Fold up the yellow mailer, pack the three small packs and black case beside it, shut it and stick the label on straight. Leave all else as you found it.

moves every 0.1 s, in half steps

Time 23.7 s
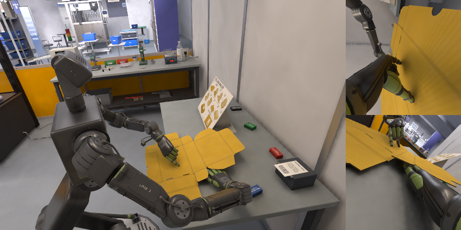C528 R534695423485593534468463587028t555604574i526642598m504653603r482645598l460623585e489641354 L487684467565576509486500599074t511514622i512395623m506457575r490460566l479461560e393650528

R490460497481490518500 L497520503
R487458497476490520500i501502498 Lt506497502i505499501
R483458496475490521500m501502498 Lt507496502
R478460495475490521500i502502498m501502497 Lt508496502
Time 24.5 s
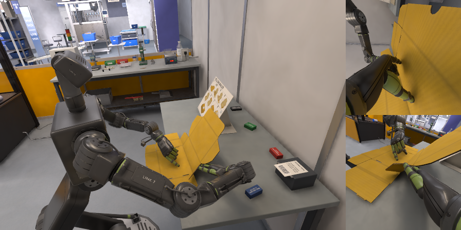C528 R524681419459591500465485592026t555604575i521638602m505652603r482645598l460624585e495631356 L487684467565576509486500599075t512514622i514393623m506457575r490460566l479461560e393650528

R442488499497488497500i507507492m500501499 Li507503502
R441502496504494488500i510507492 Lt510494502i505505502
R445510494508498484500i511506492 Li504507502
R465508495506500489500i509504494 Li503508503
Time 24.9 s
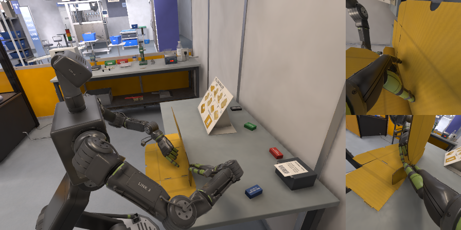C528 R513681417466594499462487592031t555604574i523646593m505653602r482645598l460624584e491633345 L487684467565576508486501599075t515514622i517392623m506457575r490460566l479461560e393649528

Ri509503496 Lt510493502i503510503
Ri510501499 Lt510492503i503512504
Ri510500500 Li502513504
Ri511500499 Lt510491503i502514504
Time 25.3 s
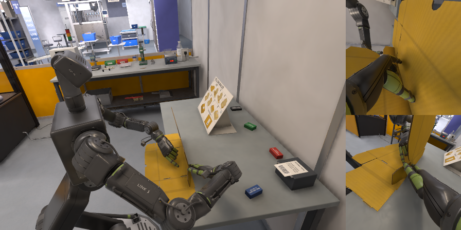C528 R513681417465594500463486592031t555604574i524647592m505653602r482645598l460624584e490634343 L487684466565576508487501599075t515514622i517393623m506457575r490460566l479461560e393649528

R505498504500494503500i512499500 Li502516504
R538496507497494510500 Lt510490503i502515504
R564496510499496514500i511500500
R564510513509502502500 Lt509489503
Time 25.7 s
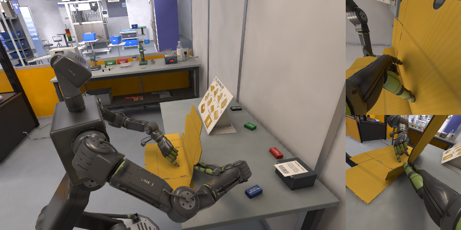C528 R522681419458591500464483592031t555604574i534646593m505653602r482645598l460624584e494633353 L487684467565576508487501599072t515514622i516397624m506457575r490460566l479461560e393649528

R552528512520506488500i503499501
R542538506528508479500i500499502 Li502511503
R530540501530510476500i498497504
R521542499529510474500i497498503l500501499 Lt509489504
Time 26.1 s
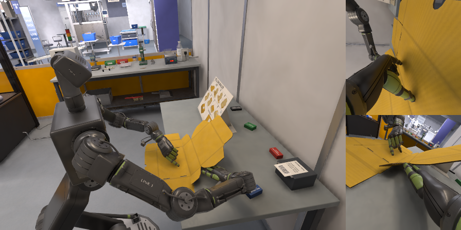C528 R531689421473594521467470590030t555604574i534644596m505653602r482645598l460624584e493636356 L487684467565575509486500599071t515514622i515398625m506457575r490460566l479461560e393650528

R519538487526510477500i494498502
R521522452517506485500i494500501
R526504418509504492500i495500500e496490461 L499510504t510489503
R528494399 L492478504
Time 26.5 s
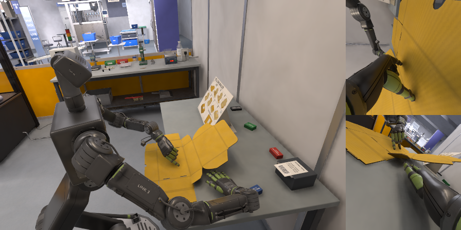C528 R536693409483593533468463587029t555604574i528643597m505653602r482645598l460625583e489638349 L487683467564576509486500599066t517511624i515402626m506457575r490460566l479461560e393649528

R522486400 L487446503499498504500t509489503i503509502
R499468425495504493500 L487434507495492503500t505495501i501497499
R476452450489508488500 L486442514492486504500t494506498i498489497
R459440474484510485500 L488458521489482504500t492509498i498488497
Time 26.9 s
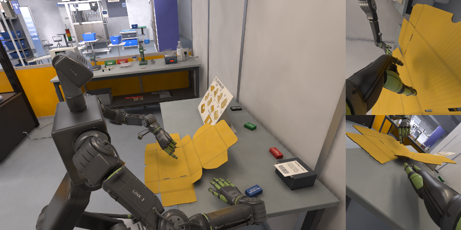C528 R536686394490595528470470590029t555604574i527643597m505653602r482645598l460625583e485634335 L484672469561578511479503598062t521505625i517400625m506457575r490460566l479461560e393646531

R452436499485512483500 L491478526489478507500t492509498i498491498
R445434517485514480500e465446420 L494490529488476508500
R437426524484514479500e467432427 L498492532485474509500t498502499
R426418525482516478500 L495490535484472510500
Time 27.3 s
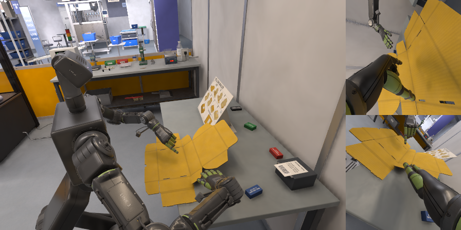C528 R524671396507599515477487596029t555604574i527643597m505653602r482645598l460625583e477622316 L483669476554583513461511591071t515512623i515396624m506457575r490460566l479461560e389646532

R422412527480518476500 L494488536484470510500
R423416525482516478500 L494488536484468510500
R449444518489510486500 L495488537484468510500
R478480508497504495500 L495490537485470509500
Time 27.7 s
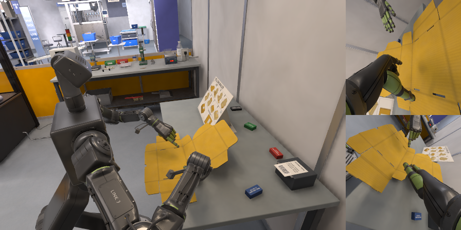C528 R512657400522598503486500599029t555604574i527643597m505653602r482645598l460625583e473610309 L482667484544589514440517578071t515512623i515396624m506457575r490460566l479461560e385646532

L498490537485470509500
R500500500 L498490537484468510500
L497490536484468510500
L494488536484470510500
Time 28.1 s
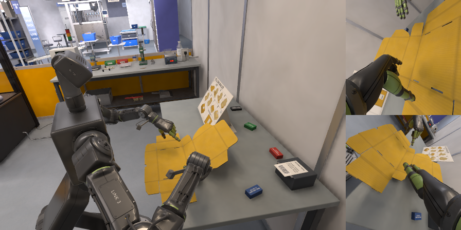C528 R512658400521598503486500599029t555604574i527643597m505653602r482645598l460625583e472610309 L481666491534593513422520559071t515512623i515396624m506457575r490460566l479461560e383646532

L494488536484470510500
L495490537484470510500
L497490539484468510500
L495490537484468510500
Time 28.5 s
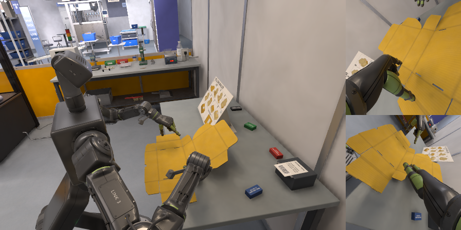C528 R512657400521598503486500599029t555604574i527643597m505653602r482645598l460625583e472610309 L480664499524597507409520537071t515512623i515396624m506457575r490460566l479461560e381646533

L495490537484470510500
L494488539487470510500
L495488537487470510500
L497490536485470509500
